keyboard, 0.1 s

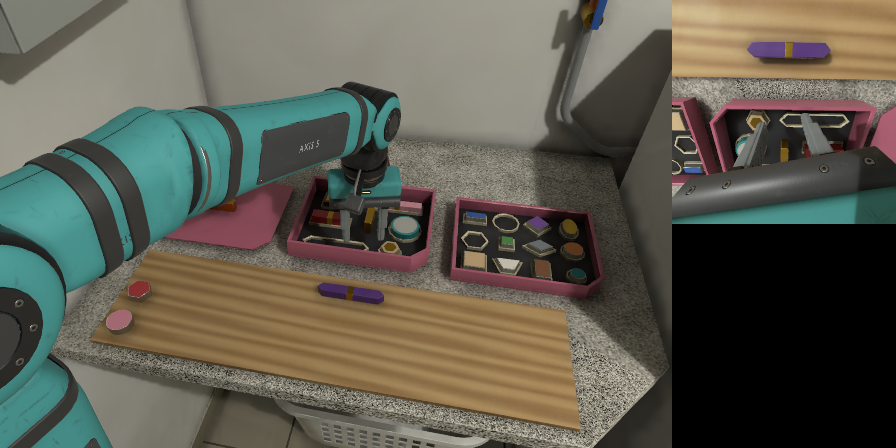R 33 609 642, 0 100 0, -100 0 -3, 47. Camera 678, -2 68 74, 100 2 0

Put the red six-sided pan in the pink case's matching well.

> a23 s4 e2
